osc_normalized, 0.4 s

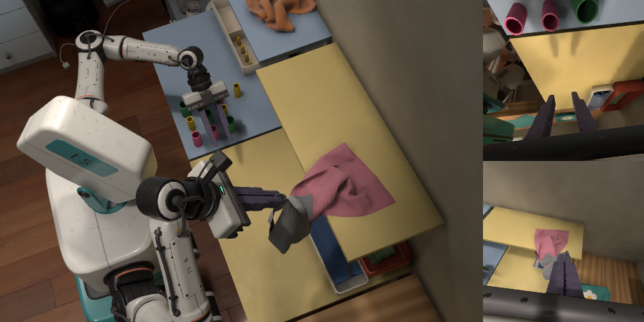R 387 -226 617, 69 4 -72, 7 -100 0, 2. L 381 209 153, 3 -71 -71, 100 5 0, 36. Base. Camera 267 -600 1515, 9 46 -88, 93 -35 -9

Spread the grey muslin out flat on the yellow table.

[0.047, 0.028, 0.213, 0.011, -0.143, 0.001, 1.00, 0.000, 0.000, 0.000, 0.000, 0.000, 0.000, 0.44, 0.000, 0.000, 0.000]
